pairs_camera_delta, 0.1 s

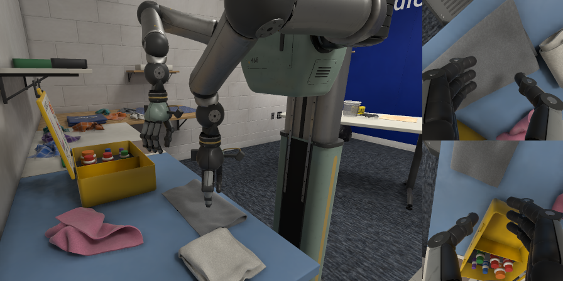R -168 16 800, 0 96 28, -47 24 -85, 44, tips 0 -32 145, 23 30 146, 0 30 147, -23 30 146. L -3 153 698, 0 96 28, -10 27 -96, 61, tips 0 45 145, 23 -33 147, 0 -34 147, -23 -33 147. Base. Camera 412, 1 -96 -28

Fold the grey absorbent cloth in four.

R: position x=+5 y=+16 z=-5 rotation rx=-0.5 ry=+4.3 rz=+1.3 grip=+1 thumb thumb_x=+0 thumb_y=+0 thumb_z=+0 index index_x=+0 index_y=+0 index_z=+0 middle middle_x=+0 middle_y=+0 middle_z=+0 ring ring_x=+0 ring_y=+0 ring_z=+0 | L: position x=-5 y=+2 z=-16 rotation rx=+0.0 ry=+7.7 rz=+2.2 grip=-12 thumb thumb_x=+0 thumb_y=-10 thumb_z=+0 index index_x=+0 index_y=+1 index_z=+0 middle middle_x=+0 middle_y=+3 middle_z=+0 ring ring_x=+0 ring_y=+2 ring_z=+0 | base forward=+0 left=+0 turn_left=+0.0
